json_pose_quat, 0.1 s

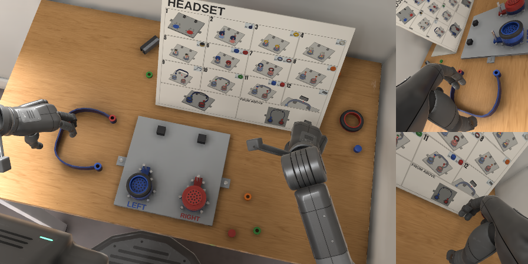R 437 -329 82, 0 1 -100, 98 -18 0, 67, tips 15 6 124, 24 87 126, 6 88 125, -10 41 66, -21 40 59. L 341 211 100, 0 0 -100, -64 77 -1, 62, tips 15 -8 125, 24 -85 125, 6 -85 126, -10 -40 66, -22 -39 59. Base. Camera 55 -177 1083, 35 7 -93, 21 -98 1
{"right": {"position": [0.437, -0.329, 0.082], "rotation": [0.001, -0.768, -0.640, -0.003], "gripper": 0.067, "thumb": [0.015, 0.006, 0.124], "index": [0.024, 0.087, 0.126], "middle": [0.006, 0.088, 0.125], "ring": [-0.010, 0.041, 0.066], "little": [-0.021, 0.040, 0.059]}, "left": {"position": [0.341, 0.211, 0.100], "rotation": [0.001, -0.340, 0.941, -0.003], "gripper": 0.062, "thumb": [0.015, -0.008, 0.125], "index": [0.024, -0.085, 0.125], "middle": [0.006, -0.085, 0.126], "ring": [-0.010, -0.040, 0.066], "little": [-0.022, -0.039, 0.059]}, "base": [0.000, 0.000, 0.000]}

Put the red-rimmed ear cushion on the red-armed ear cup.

{"right": {"position": [0.458, -0.379, 0.082], "rotation": [0.001, -0.821, -0.571, -0.002], "thumb": [0.015, 0.005, 0.124], "index": [0.023, 0.087, 0.126]}, "left": {"index": [0.024, -0.086, 0.125], "little": [-0.021, -0.039, 0.059]}}
